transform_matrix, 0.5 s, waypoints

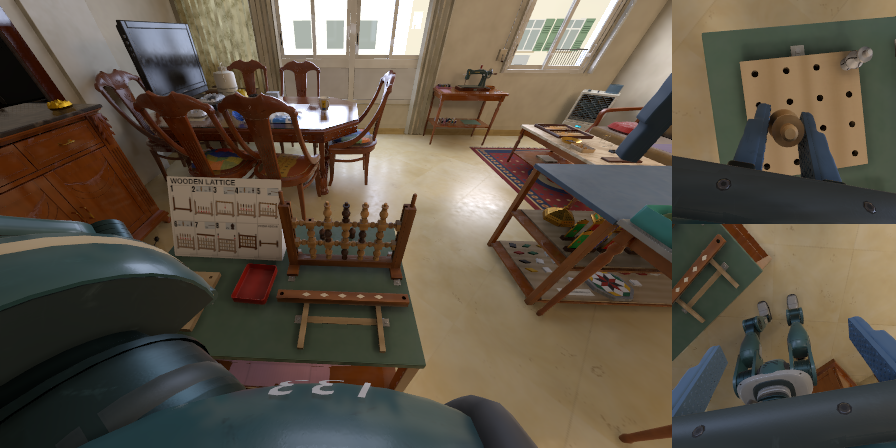R 393 -138 590, 0 0 -100, 0 -100 0, 110. L 126 670 168, -8 42 -90, 99 17 -1, 25. Base. Head 31 41. Camera 102 44 662, 65 39 -65, 52 -86 0
right matrix: 1.000 0.000 0.000 0.393 0.000 -1.000 0.000 -0.138 0.000 0.000 -1.000 0.590; gripper: 0.110
left matrix: -0.150 0.985 -0.080 0.126 0.891 0.170 0.421 0.670 0.429 -0.008 -0.903 0.168; gripper: 0.025
base: 0.000 0.000 0.000
head: 0.541 0.707

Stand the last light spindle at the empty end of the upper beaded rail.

left matrix: 0.130 0.990 0.048 0.272 0.893 -0.138 0.428 0.544 0.431 -0.013 -0.902 0.213; gripper: 0.015
